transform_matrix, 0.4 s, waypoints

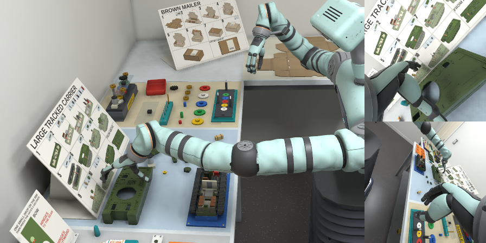R 392 -350 202, 0 0 -100, 53 85 0, 26, tips 12 20 104, 18 59 105, 4 59 106. L 777 151 68, 0 0 -100, -100 1 0, 81, tips 13 28 92, 18 -107 93, 3 -107 93. Base. Camera 384 1183 919, 17 -84 -52, -99 -14 -9
right matrix: -0.848 0.530 -0.001 0.392 0.530 0.848 0.000 -0.350 0.000 0.000 -1.000 0.202; gripper: 0.026; thumb: 0.012 0.020 0.104; index: 0.018 0.059 0.105; middle: 0.004 0.059 0.106
left matrix: -0.009 -1.000 0.001 0.777 -1.000 0.009 0.004 0.151 -0.004 -0.001 -1.000 0.068; gripper: 0.081; thumb: 0.013 0.028 0.092; index: 0.018 -0.107 0.093; middle: 0.003 -0.107 0.093
base: 0.000 0.000 0.000

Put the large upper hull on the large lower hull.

right matrix: -0.848 0.531 -0.001 0.392 0.531 0.848 -0.003 -0.350 -0.001 -0.003 -1.000 0.202; middle: 0.004 0.059 0.105
left matrix: -0.010 -1.000 -0.005 0.777 -1.000 0.010 0.000 0.152 0.000 0.005 -1.000 0.052
base: 0.000 0.001 0.000
